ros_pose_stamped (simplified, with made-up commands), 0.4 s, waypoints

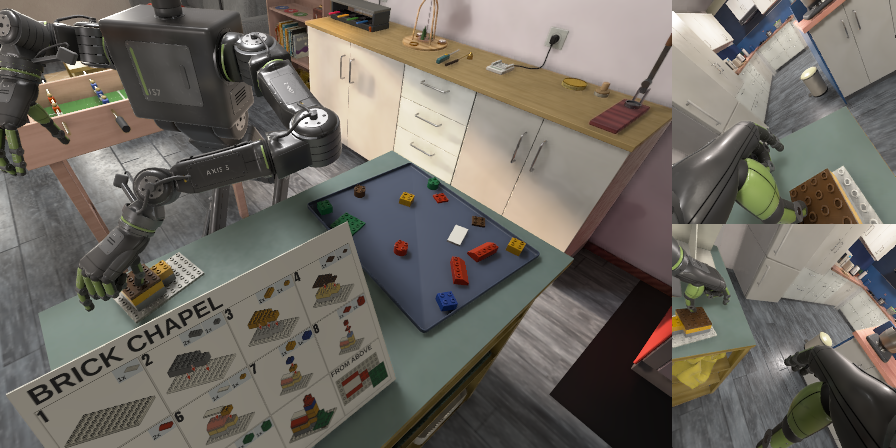R 378 -131 227, 0 0 -100, 100 0 0, 96, tips 15 -12 123, 21 106 124, 4 106 125, -13 107 122, -28 104 102. L 561 103 75, 18 -9 -98, -88 43 -20, 49, tips 15 -3 124, 15 -91 126, 7 -43 74, -10 -40 66, -21 -39 60. Base. Camera 859 588 626, -71 -16 -69, -22 98 1
right_pose: {position: {x: 0.3782, y: -0.1309, z: 0.2270}, orientation: {x: -0.707, y: -0.707, z: 0.001, w: 0.001}}
right_gripper: {position: 0.0960}
right_thumb: {thumb_x: 0.0149, thumb_y: -0.0120, thumb_z: 0.1231}
right_index: {index_x: 0.0211, index_y: 0.1056, index_z: 0.1242}
right_middle: {middle_x: 0.0039, middle_y: 0.1063, middle_z: 0.1253}
right_ring: {ring_x: -0.0125, ring_y: 0.1067, ring_z: 0.1216}
right_little: {little_x: -0.0281, little_y: 0.1044, little_z: 0.1022}
left_pose: {position: {x: 0.5609, y: 0.1028, z: 0.0746}, orientation: {x: -0.525, y: 0.845, z: -0.087, w: 0.050}}
left_gripper: {position: 0.0489}
left_thumb: {thumb_x: 0.0151, thumb_y: -0.0031, thumb_z: 0.1238}
left_index: {index_x: 0.0147, index_y: -0.0906, index_z: 0.1255}
left_middle: {middle_x: 0.0066, middle_y: -0.0432, middle_z: 0.0740}
left_ring: {ring_x: -0.0096, ring_y: -0.0405, ring_z: 0.0659}
left_little: {little_x: -0.0214, little_y: -0.0393, little_z: 0.0598}
base: {forward: 0.0000, left: 0.0000, turn_left: 0.000}

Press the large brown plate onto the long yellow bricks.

right_pose: {position: {x: 0.3776, y: -0.1310, z: 0.2270}, orientation: {x: -0.707, y: -0.707, z: 0.001, w: 0.001}}
left_pose: {position: {x: 0.5589, y: 0.1031, z: 0.0551}, orientation: {x: -0.526, y: 0.845, z: -0.085, w: 0.050}}
left_gripper: {position: 0.0487}
left_thumb: {thumb_x: 0.0153, thumb_y: -0.0035, thumb_z: 0.1240}
left_middle: {middle_x: 0.0066, middle_y: -0.0433, middle_z: 0.0741}
left_ring: {ring_x: -0.0097, ring_y: -0.0399, ring_z: 0.0650}
left_little: {little_x: -0.0208, little_y: -0.0389, little_z: 0.0591}
